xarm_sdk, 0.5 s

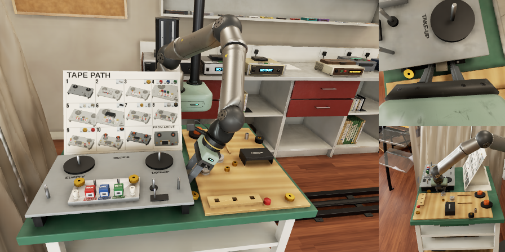R 619 14 22, -3 -50 -86, -100 7 0, 40. Base. Camera 1234 -108 509, -88 17 -45, 16 99 5
arm.set_servo_cartesian([618.8, 14.1, 21.7, -179.9, -30.2, -94.1])
arm.set_gripper_position(311)
base.move(0.0, 0.0, 0.0)

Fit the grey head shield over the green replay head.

arm.set_servo_cartesian([619.0, 14.2, 21.8, -179.9, -30.2, -94.0])
arm.set_gripper_position(118)
base.move(0.0, 0.2, 0.0)
